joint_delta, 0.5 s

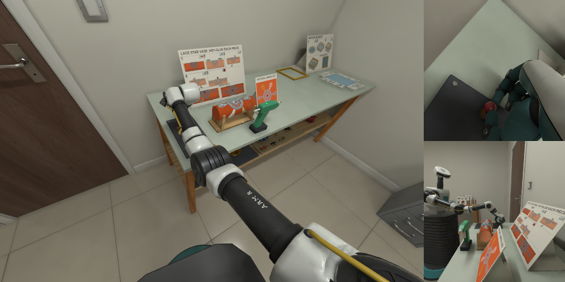R joints 73 -11 43 -4 -66 -3, 776 -105 22, 3 0 -100, 98 18 3, 3, tips 18 33 107, 19 58 108, 6 43 69, -10 41 61, -21 40 55. Torso joints 193. Base. Camera 166 -32 502, 62 -27 -74, -34 -94 6

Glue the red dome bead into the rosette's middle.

R505508531509464492497t500502499i501497498m500500500r500500500l500500500 B500500500
